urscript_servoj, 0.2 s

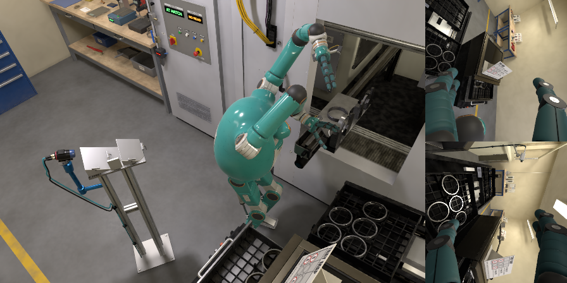R joints 153 6 -112 115 88 -99 152, 393 -8 1128, 84 -51 -20, 21 -4 98, 126, tips 0 -75 145, 12 74 147, -12 74 147. L joints 155 61 -80 87 -42 55 -15, 331 -73 1529, 36 -82 -45, -22 -54 81, 126, tips 0 75 145, 12 -74 147, -12 -74 147. Torso joints 480. Base. Camera 281 -1275 2363, -27 64 -72, 95 30 -9
servoj([2.6776, 0.0967, -1.9561, 2.0011, 1.5425, -1.7268, 2.6539]) # right
rq_move(0) # right
set_thumb([0.000, -0.075, 0.145]) # right
set_index([0.012, 0.074, 0.147]) # right
set_middle([-0.012, 0.074, 0.147]) # right
servoj([2.6976, 1.0662, -1.3930, 1.5136, -0.7374, 0.9665, -0.2630]) # left
rq_move(0) # left
set_thumb([0.000, 0.075, 0.145]) # left
set_index([0.012, -0.074, 0.147]) # left
set_middle([-0.012, -0.074, 0.147]) # left
set_torso([0.480])
set_base([0.000, 0.000, 0.0000])

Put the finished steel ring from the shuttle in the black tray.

servoj([2.6773, 0.1004, -1.9575, 2.0072, 1.5396, -1.7246, 2.6573]) # right
servoj([2.6992, 1.0607, -1.3947, 1.5101, -0.7390, 0.9669, -0.2612]) # left
set_index([0.012, -0.073, 0.147]) # left
set_base([-0.023, 0.010, 0.1127])
